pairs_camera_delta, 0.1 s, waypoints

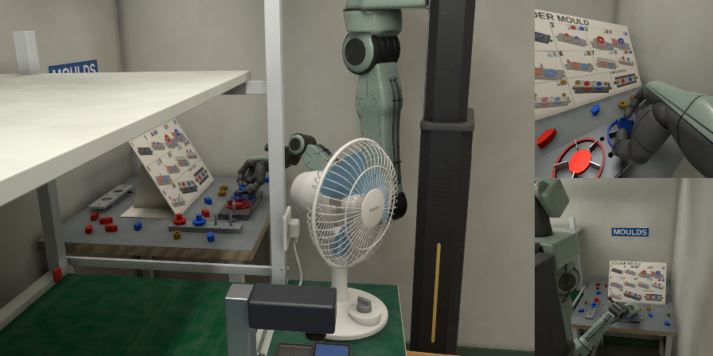R -81 40 1786, -53 84 10, -45 -37 81, 14, tips 22 33 129, 23 78 131, 8 54 75, -14 52 68. Base. Camera 1371, -3 -96 -27

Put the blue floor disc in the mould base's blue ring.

position x=+0 y=+0 z=+0 rotation rx=+0.0 ry=+0.2 rz=-0.5 grip=-14 thumb thumb_x=+0 thumb_y=+3 thumb_z=-2 index index_x=+1 index_y=-7 index_z=-3 middle middle_x=+0 middle_y=+0 middle_z=+0 ring ring_x=+0 ring_y=+0 ring_z=+0 | base forward=+1 left=+0 turn_left=+0.0
